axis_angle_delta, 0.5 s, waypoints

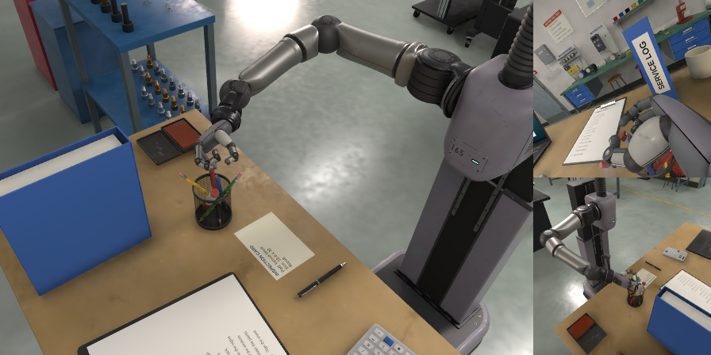R 568 -270 162, 24 95 -22, 96 -27 -10, 10, tips 14 22 91, 15 51 92, 6 37 54, -8 36 48. Camera 944 318 844, -45 -54 -71, -79 62 3

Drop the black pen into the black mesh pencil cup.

position: 0.9 0.6 4.3; rotation: -0.65 0.75 0.09 7.6; gripper: 2.6; thumb: -0.1 -1.0 0.0; index: -0.2 1.4 -0.1; middle: -0.1 -0.1 0.8; ring: 0.0 -0.2 0.7
